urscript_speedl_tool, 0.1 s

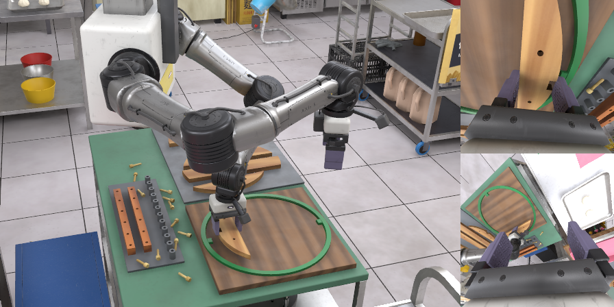R 241 701 1200, 0 100 0, -10 0 -100, 94. L 7 1075 1410, 0 100 0, -96 0 -29, 56. Base. Camera 1982, 1 51 86, 100 -1 0

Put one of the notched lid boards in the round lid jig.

speedl(in_tool([0.000, 0.000, 0.000, 0.00, 0.00, 0.00]), a=5) # right
rq_move(0) # right
speedl(in_tool([-0.002, 0.024, 0.008, 0.00, 0.00, 0.00]), a=5) # left
rq_move(130) # left
set_base([0.000, 0.000, 0.00])
